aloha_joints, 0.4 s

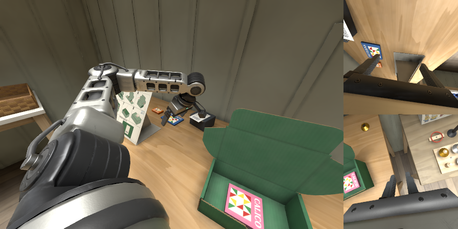R joints 94 72 -77 135 79 -84 51, 402 -239 194, 49 7 -87, 19 -98 3, 26. L joints 129 74 -127 116 78 -108 -47, 357 444 159, -7 49 -87, -99 -13 1, 109. Torso joints 327. Base. Head 55 30. Camera 91 74 445, 49 71 -50, 82 -57 0
[2.257, 1.293, -2.215, 2.021, 1.367, -1.885, -0.827, 0.99, 1.648, 1.258, -1.340, 2.349, 1.380, -1.464, 0.895, 0.24, 0.327, 0.000, 0.000, 0.000, 0.967, 0.526]

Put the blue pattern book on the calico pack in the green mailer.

[2.104, 1.222, -2.212, 1.652, 1.279, -1.688, -1.055, 0.99, 1.649, 1.257, -1.340, 2.348, 1.382, -1.466, 0.895, 0.24, 0.327, 0.000, 0.000, 0.000, 0.964, 0.527]
